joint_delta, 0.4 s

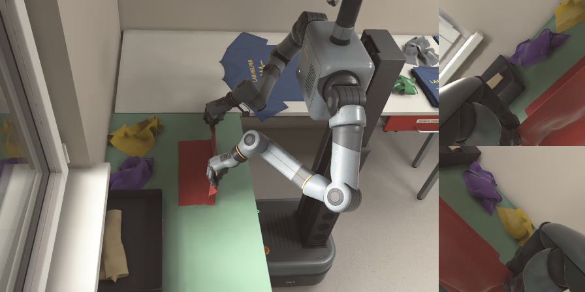R joints 6 37 -57 123 -16 -81 63, 434 -100 908, 8 -13 -99, 100 2 8, 0, tips 14 42 123, 24 49 124, 6 55 127, -13 48 121. L joints 1 54 -49 128 -9 -70 66, 443 195 907, 9 15 -99, -100 1 -9, 0, tips 15 -42 123, 24 -49 125, 6 -50 126, -13 -48 121. Torso joints 760. Base. Camera 612 1204 2133, -11 -69 -72, -99 8 8

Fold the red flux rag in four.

R501500501499502499499500t508530485i498481491m500486493r500500500 L499500501501499500500500t506471485i498518491m500511494r500499500 B500500500
